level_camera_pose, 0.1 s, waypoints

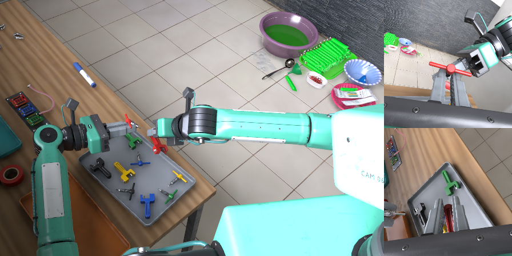R -24 852 670, -57 72 38, 81 45 38, 14. L -87 796 642, 91 11 40, 42 -27 -87, 9. Camera 964, 8 77 63, 100 -10 0
R494713418443572538581545538014 L478699410591511540542473413009

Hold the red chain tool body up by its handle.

R492709423427563527568564536000 L478699411591511540542473413000
